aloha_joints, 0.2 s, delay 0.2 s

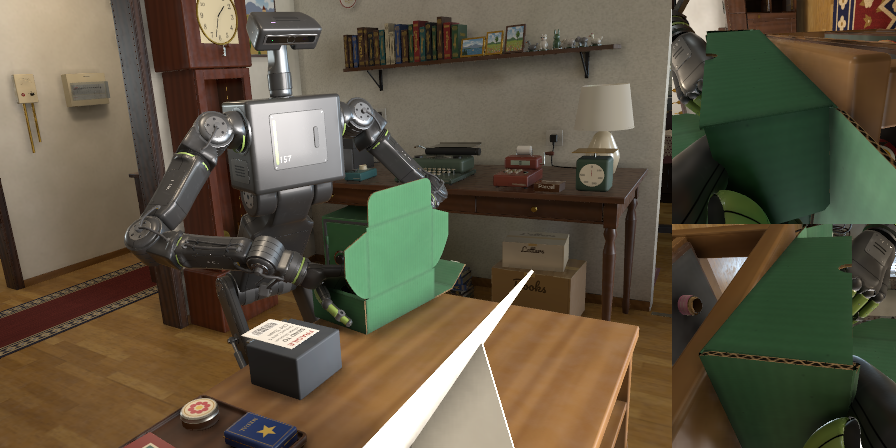R joints 26 44 -43 99 83 -36 -99, 511 -135 25, 72 18 -67, -20 98 5, 15, tips 11 17 124, 19 46 120, 6 48 119, -13 46 115, -25 51 105. L joints 23 37 -55 115 12 -39 -32, 468 64 24, 78 6 -62, -9 100 -2, 0, tips 15 -38 123, 21 -50 125, 4 -50 124, -12 -48 122, -28 -48 109. Torso joints 420. Base. Camera 1386 -717 490, -82 52 -25, 55 83 -7
[0.394, 0.651, -0.963, 1.999, 0.210, -0.675, -0.558, 0.00, 0.015, -0.038, 0.123, 0.021, -0.050, 0.125, 0.004, -0.050, 0.124, -0.012, -0.048, 0.122, -0.028, -0.048, 0.109, 0.457, 0.775, -0.755, 1.719, 1.452, -0.630, -1.728, 0.16, 0.011, 0.017, 0.124, 0.019, 0.046, 0.120, 0.006, 0.048, 0.119, -0.013, 0.046, 0.115, -0.025, 0.051, 0.105, 0.420, 0.000, 0.000, 0.000]

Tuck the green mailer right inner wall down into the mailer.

[0.378, 0.654, -0.967, 1.979, 0.192, -0.639, -0.564, 0.00, 0.018, -0.065, 0.111, 0.018, -0.026, 0.111, 0.005, -0.046, 0.122, -0.012, -0.047, 0.121, -0.027, -0.047, 0.109, 0.446, 0.784, -0.743, 1.734, 1.472, -0.620, -1.760, 0.27, 0.010, 0.008, 0.125, 0.019, 0.048, 0.121, 0.006, 0.048, 0.119, -0.013, 0.046, 0.115, -0.025, 0.051, 0.105, 0.420, 0.000, 0.000, 0.000]
